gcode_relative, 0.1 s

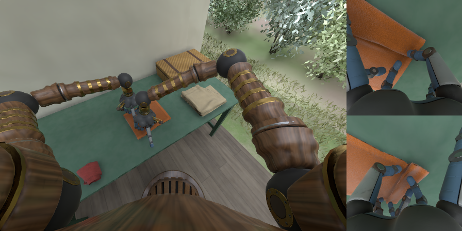R 482 194 837, -6 14 -99, -38 91 15, 29, tips 0 -24 179, 146 0 158, 0 24 179, -145 0 159. L 621 313 837, -5 12 -99, -38 91 13, 28, tips 0 24 179, 146 0 157, 0 -24 179, -146 0 158. Base. Head 0 56. Camera 108 4 1553, 55 0 -83, 1 -100 0

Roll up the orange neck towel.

T1 G91 G1 X-1.6 Y2.1 Z6.0 A-2.5 B-1.0 C0.0 S36.6
T2 G91 G1 X-0.8 Y2.4 Z6.0 A-1.5 B-0.5 C0.0 S35.7
